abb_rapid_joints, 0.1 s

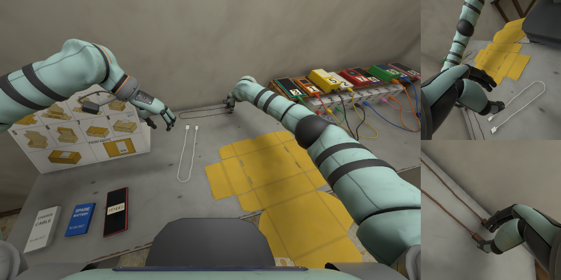R joints 74 25 -60 47 68 -59 47, 695 -106 39, 0 0 -100, 99 17 0, 26, tips 13 20 105, 20 58 106, 5 59 105. L joints 69 71 -48 115 137 -82 -12, 407 149 217, 0 0 -100, 4 100 0, 30, tips 12 -18 104, 20 -61 105, 6 -61 105. Torso joints 267. Base. Head 0 48. Camera 124 1 535, 59 0 -81, 0 -100 0
T_ROB_R: MoveAbsJ [74.3,24.7,-59.7,46.5,68.1,-59.5,46.9], vmax, fine, tool0;
T_ROB_R: g_MoveTo 26.4;
T_ROB_R: Set_thumb [13.1,19.7,104.7];
T_ROB_R: Set_index [20.2,58.3,105.6];
T_ROB_R: Set_middle [5.1,59.0,104.9];
T_ROB_L: MoveAbsJ [68.9,70.7,-47.7,115.2,137.4,-81.8,-11.9], vmax, fine, tool0;
T_ROB_L: g_MoveTo 30.2;
T_ROB_L: Set_thumb [12.4,-18.0,104.4];
T_ROB_L: Set_index [20.1,-60.8,104.9];
T_ROB_L: Set_middle [5.8,-60.9,105.0];
Set_torso [267.5];
Set_base [0.0,0.0,0.0];
Set_head [-0.1,48.1];

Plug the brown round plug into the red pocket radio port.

T_ROB_R: MoveAbsJ [73.6,23.0,-60.1,43.8,66.9,-57.0,45.7], vmax, fine, tool0;
T_ROB_R: Set_thumb [13.0,19.8,104.7];
T_ROB_R: Set_middle [5.2,59.4,105.3];
T_ROB_L: g_MoveTo 30.4;
T_ROB_L: Set_thumb [12.5,-17.9,104.4];
T_ROB_L: Set_index [20.1,-60.9,104.8];
T_ROB_L: Set_middle [5.7,-61.0,105.0];
Set_base [0.1,0.0,0.0];
